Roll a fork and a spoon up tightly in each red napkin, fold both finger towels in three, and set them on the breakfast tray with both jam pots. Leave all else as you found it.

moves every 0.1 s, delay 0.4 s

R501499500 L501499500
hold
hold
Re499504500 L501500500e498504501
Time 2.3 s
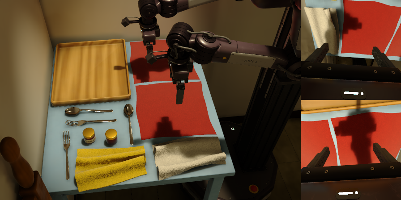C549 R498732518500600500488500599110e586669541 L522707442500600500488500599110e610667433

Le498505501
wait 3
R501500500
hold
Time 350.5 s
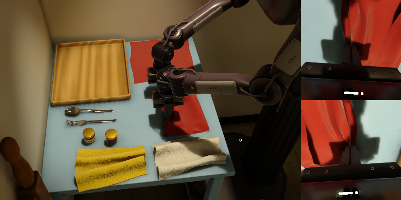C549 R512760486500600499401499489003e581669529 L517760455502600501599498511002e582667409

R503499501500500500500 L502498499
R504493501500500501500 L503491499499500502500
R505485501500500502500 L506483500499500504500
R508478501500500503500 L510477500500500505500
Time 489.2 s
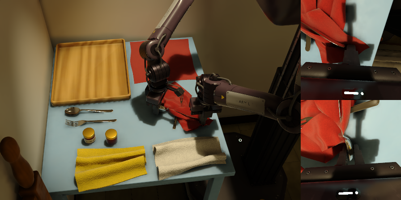C549 R507759461500600501462501407013e541653519 L550760447499600501599500511000e595664382

R501499500500500500497
R500499501500500500497
R501499501500500500497
R501499500500500501497
R501500500
R501500501500500500500
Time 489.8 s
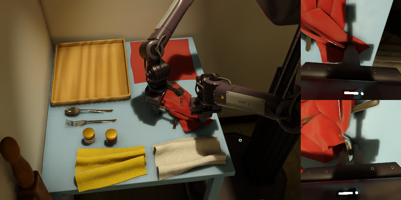C549 R507759461500600501462501407012e541653519 L550760446499600501599500511000e595664382

hold
hold
hold
hold
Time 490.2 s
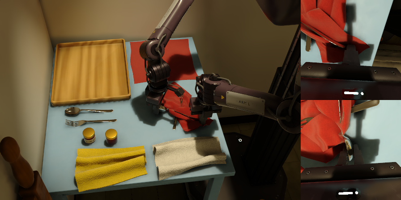C549 R507759461499600501462501407012e541653520 L550760447499600501599500511000e595664382

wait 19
R500496501
R498493501
R496492502
R495493503 L501501500
R493494504
R492494505 L501501500
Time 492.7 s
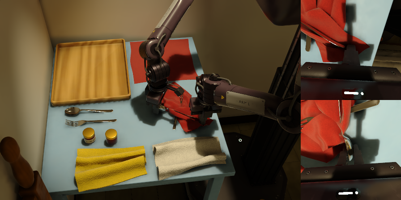C549 R507758461500600501462501407012e541653520 L550760446499600501599500511000e595664382

R490495506
R488496506 L501502500
R487496505
R487497505 L502502500
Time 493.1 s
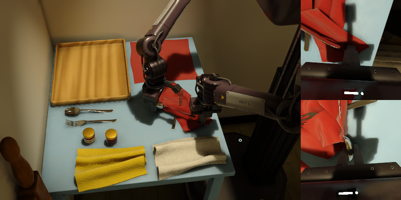C549 R504756462500600501463501407012e540652521 L550760447499600501599501511000e595664382

R489498505
R491498505
hold
R500499501
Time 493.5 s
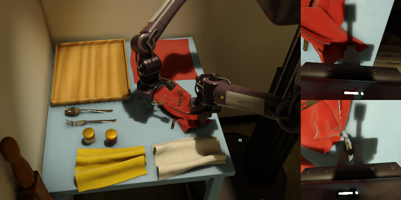C549 R500754464500600501462501407012e538651520 L550760447499600501599501511000e595664382

hold
hold
R497498501
R494497502
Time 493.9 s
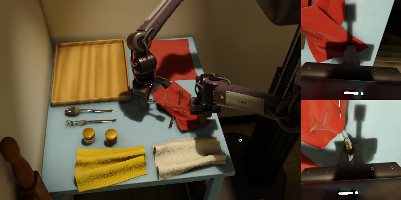C549 R496754466500600501462501407012e537649520 L550760447499600501599501511000e595664382

R492496502
R492495503
R491495504
R491495504
R495496502
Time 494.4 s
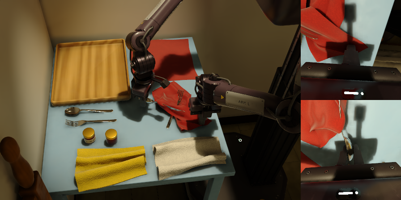C549 R494754466500600501463501407012e536649519 L550760447499600501599501511000e595664382

hold
hold
R501499500
hold
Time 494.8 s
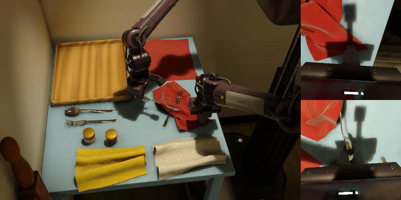C549 R490752467500600501462501407012e535647518 L550760447499600501599501511000e595664382

R499498501
R496497502
R494496502
R493496502
R493496503
R493496502
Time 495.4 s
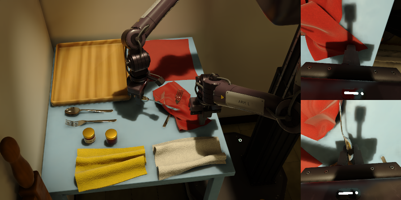C549 R490752468500600501462501407012e535647518 L550760447499600501599501511000e595664382

R495497502
hold
hold
R501498500
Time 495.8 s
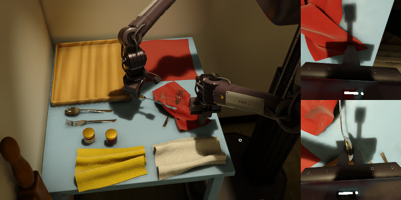C549 R487751468500600501462501407012e533646517 L550760447499600501599501511000e595664382

hold
hold
hold
hold
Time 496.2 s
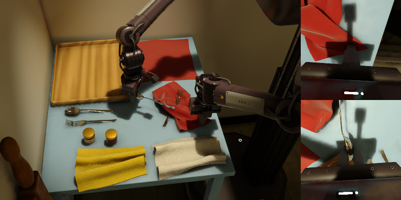C549 R485750469500600501463501407012e533645516 L550760447499600501599501511000e595664382

R502499501
hold
hold
hold
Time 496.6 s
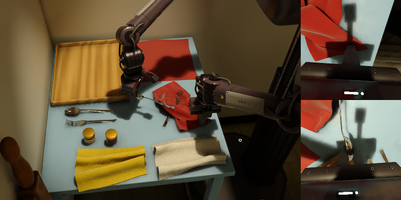C549 R485750469500600501462501407012e533645516 L550760447499600501599501511000e595664382

R498497501
R495496502
R493496502
R493496502
R493495503
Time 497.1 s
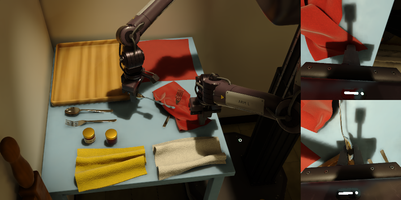C549 R485750469500600501462501407012e533645516 L550760447499600501599501511000e595664382

R493495503
hold
hold
hold
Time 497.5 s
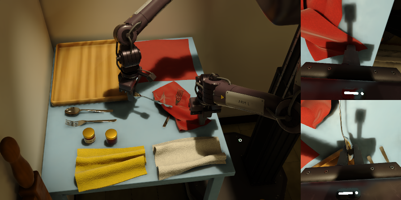C549 R482749469500600501463501407012e531644514 L550760447499600501599501511000e595664382

hold
hold
R500498501500500500497
hold
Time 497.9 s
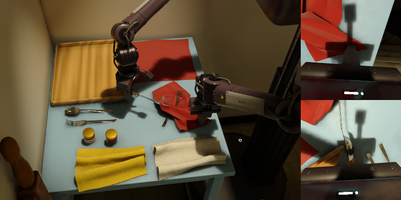C549 R480748470500600501463501407012e531643513 L550760447499600501599501511000e595664382

hold
hold
hold
hold
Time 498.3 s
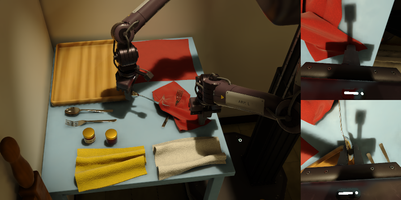C549 R480748470500600501463501407012e531643513 L550760447499600501599501511000e595664382

hold
R499498502 L505502499
R497498504 L506502499
R495497505 L509502499
R494496506 L510502498
R493495507 L511502498
R492495507 L511502498
R493495507 L511502497
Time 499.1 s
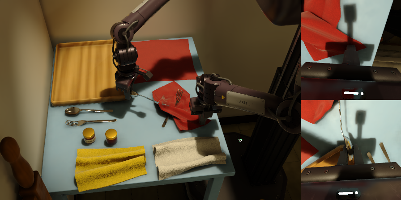C549 R479748471500600501463501407012e530642513 L551760447499600501599501511000e595664382

R494496507 L510502498
R496497506 L507501499
R498497503 L507501499
R500497502
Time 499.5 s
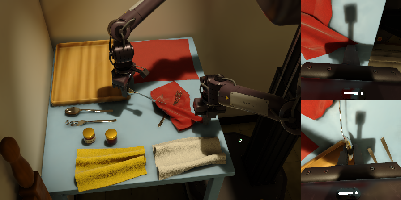C549 R476747473500600501463501407012e529641512 L554760446499600501599501511000e597664380

hold
hold
hold
hold
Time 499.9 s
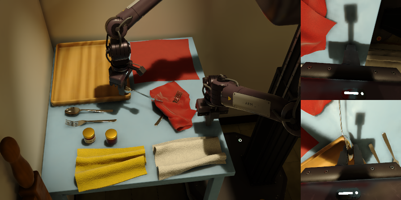C549 R474746475500600501463501407012e528639511 L556760445499600501599501511000e598663379

hold
R503498501
hold
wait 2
L502493500500500500510
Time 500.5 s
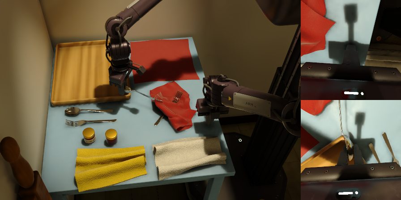C549 R474746475500600501463501407012e528639511 L556760445499600501599501511000e598663379

L500484500500500500525
L494479500
L490479499500500500538
L484481499
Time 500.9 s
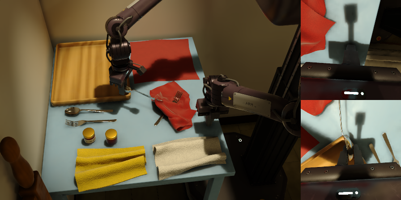C549 R474746475500600501463501407012e529640512 L556760445499600501599501511000e598663379

L478485499499500500533
L471489499
L467492499500500499508
L469494499
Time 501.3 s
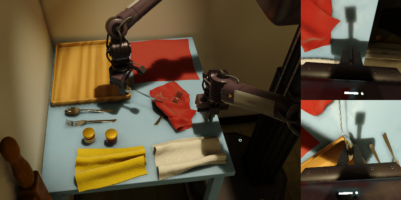C549 R474746475500600501463501407012e529640512 L554752445499600501599501511014e600663378

L476497499499500500500
L487499500
hold
hold
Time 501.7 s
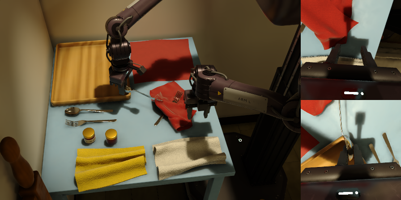C549 R474746475500600501463501407012e528640512 L542747444500600501599500511050e598666385

hold
L496503501500499500518
L492507502500499500538
L490510503
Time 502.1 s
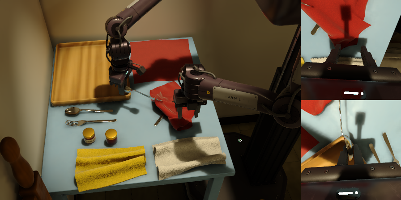C549 R474746475500600501463501407012e529640512 L535747444500600500599500511050e594666389

L491513504
L495515503
L500515501
L502515500
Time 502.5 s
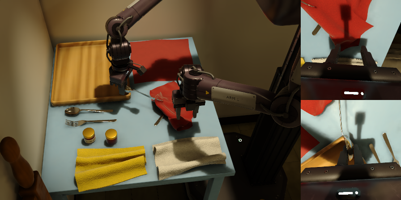C549 R474746475500600501463501407012e529640512 L533748445500600500599500512051e592666389

L501514500
L500512500
L501508500
L501504500
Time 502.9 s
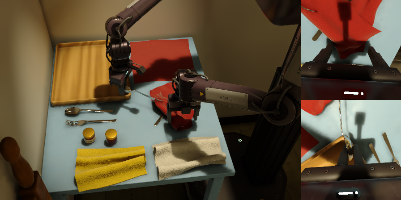C549 R474746475500600501463501407012e528640512 L531755446500600500599500512088e587666390

hold
hold
hold
hold
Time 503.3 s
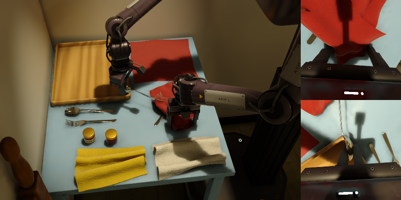C549 R474746475500600501463501407012e529640512 L531760446500600500599500512088e585666391

L501501500500500500493
hold
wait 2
L502501500500500500493
L501501499500500500493
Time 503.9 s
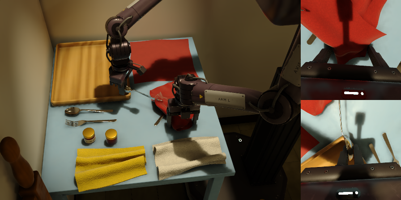C549 R474746475500600501463501407012e528640512 L531760446500600500599500512088e585665391

L501501499500500500493
L501501499500500500493
L501501499500500500493
L502501500500500500493
